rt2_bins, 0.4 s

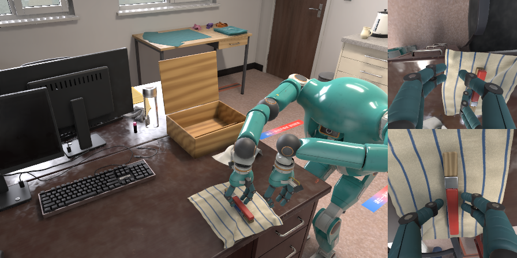R 663 25 31, 0 -1 -100, -99 14 0, 33, tips 0 -26 145, 12 25 147, -12 24 147. L 592 135 78, 1 0 -100, 99 -11 1, 23, tips 0 21 145, 12 -19 147, -12 -19 147. Base. Camera 1247 599 810, -48 -72 -51, -83 55 1

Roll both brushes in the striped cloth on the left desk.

0 124 122 149 128 128 132 192 128 130 128 128 126 128 128 127 128 128 126 126 128 128 128 209 128 128 128 128 128 128 128 128 128 128 128 128
